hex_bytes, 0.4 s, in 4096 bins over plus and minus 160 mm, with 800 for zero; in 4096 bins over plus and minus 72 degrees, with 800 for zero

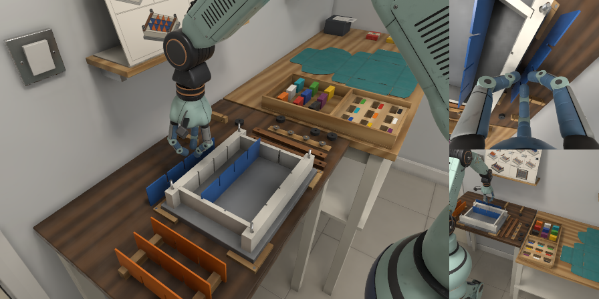R -86 452 590, -7 100 4, -80 -8 59, 16, tips 0 -16 147, 14 8 146, -14 9 146. Base. Camera 554, -1 61 79, 100 2 0

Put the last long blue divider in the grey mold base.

86590C89D80A7FF800E1B800800800800800800800800800800800800
